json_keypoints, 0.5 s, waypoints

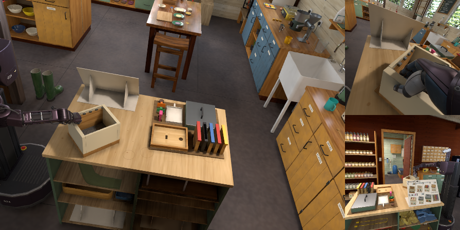R 518 -154 161, -28 21 -94, 59 80 0, 14, tips 15 25 104, 20 52 105, 4 50 105, -9 36 47, -19 35 43. Base. Camera 1007 -1273 1327, 5 75 -65, 98 8 17
{"arm": {"points": [552.3, -178.3, 273.7, 508.4, -167.1, 161.3, 528.5, -139.9, 161.3], "thumb": [15.5, 24.8, 104.4], "index": [20.4, 52.4, 105.5], "middle": [4.1, 50.1, 104.6], "ring": [-8.9, 36.0, 47.1], "little": [-18.5, 35.2, 42.7]}, "base": [0.0, 0.0, 0.000]}

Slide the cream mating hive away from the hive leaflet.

{"arm": {"points": [569.1, -204.2, 274.4, 527.9, -192.4, 161.9, 537.7, -175.0, 161.9], "thumb": [8.5, 53.8, 90.4], "index": [16.8, 34.0, 98.3], "middle": [4.2, 38.2, 98.7], "ring": [-9.1, 36.2, 47.1], "little": [-18.2, 35.2, 42.7]}}
